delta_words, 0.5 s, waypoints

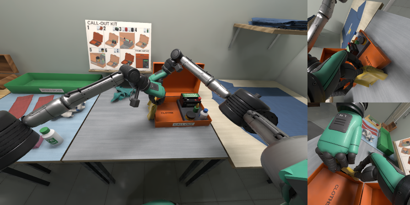R 20 348 463, 0 99 -14, -100 -1 -6, 1, tips 14 37 126, 24 50 125, 7 56 124, -10 43 56, -22 42 51. L 27 348 395, -1 93 37, -100 2 -6, 0, tips 15 -41 125, 24 -56 125, 8 -54 127, -10 -43 56, -22 -42 51. Base. Head -16 33. Camera 1277, 3 66 75, 100 -4 0

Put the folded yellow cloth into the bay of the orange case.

R right 44 down 15 away 3 ccw 1 tipright 2 close 1t502523492i497491496m499494497r500500500l500500500 L right 44 down 15 away 3 cw 1 tipright 2t501480492i499506498m498512494r500500500l500500500 B500500500 E500500
